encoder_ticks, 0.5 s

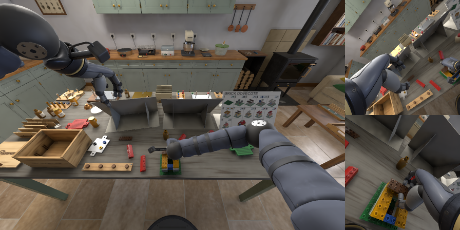R joints 73 16 -111 102 28 -72 106, 485 16 84, 0 5 -100, 100 3 0, 16, tips 18 25 107, 18 67 108, 6 45 62, -10 43 56, -22 42 51. L joints 120 60 -87 123 88 -85 56, 459 204 483, 0 0 -100, -99 14 0, 43, tips 15 -18 124, 23 -76 125, 6 -76 125, -10 -40 66, -21 -40 59. Torso joints 793. Base. Head 0 43. Camera 133 0 710, 73 0 -68, 0 -100 0
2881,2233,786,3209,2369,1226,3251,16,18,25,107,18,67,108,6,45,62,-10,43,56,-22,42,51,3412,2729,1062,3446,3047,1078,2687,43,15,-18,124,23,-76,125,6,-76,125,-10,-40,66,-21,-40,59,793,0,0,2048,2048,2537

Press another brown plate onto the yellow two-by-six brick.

2862,2263,786,3223,2324,1268,3272,1,18,34,103,19,57,104,6,45,62,-10,42,56,-22,42,50,3412,2728,1062,3446,3047,1077,2688,43,15,-18,124,23,-76,125,6,-76,125,-10,-40,66,-22,-39,58,793,0,0,2048,2049,2537
